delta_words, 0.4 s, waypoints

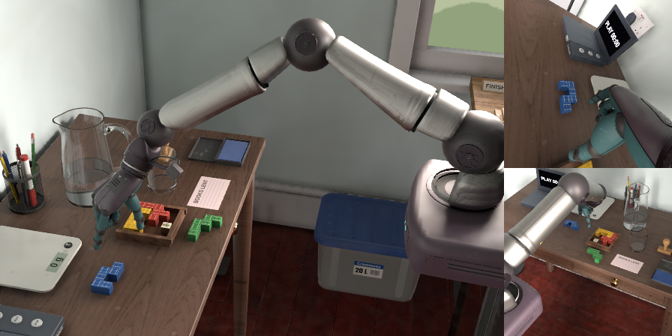R -253 911 1119, -1 100 1, -76 0 -65, 61, tips 15 -5 124, 15 99 125, 6 44 74, -10 40 66, -22 39 59. Camera 977, 1 55 83, 100 -3 0

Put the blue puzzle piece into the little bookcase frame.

R left 8 down 8 near 68 ccw 34 tipright 1 close 1t500501500i500500500m500500500r500500500l500500500
